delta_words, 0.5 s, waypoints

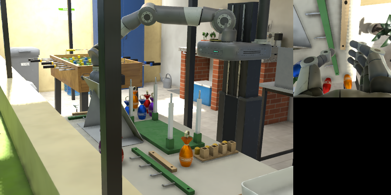R -289 458 1885, 0 100 4, -35 -4 93, 42, tips 0 -34 176, 30 31 178, 0 31 177, -30 30 178. Base. Camera 551, 0 23 97, 100 -1 0

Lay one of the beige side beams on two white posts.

R left 9 down 30 away 13 tipleft 1 open 2t500500500i500501500m500501500r500502500
